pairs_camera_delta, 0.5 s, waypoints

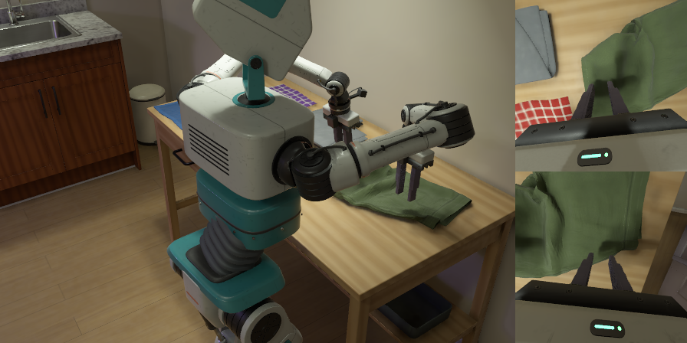R 441 64 1566, 5 84 53, 54 43 -72, 37. L 292 -67 1766, 18 78 60, 54 43 -72, 32. Base. Camera 1771, -2 -85 -53

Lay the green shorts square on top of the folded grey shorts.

R: position x=-48 y=-21 z=+18 rotation rx=+0.8 ry=-0.2 rz=-1.1 grip=+20 | L: position x=+88 y=-18 z=-1 rotation rx=+4.8 ry=+3.9 rz=-6.7 grip=+12 | base forward=+0 left=+0 turn_left=+0.0
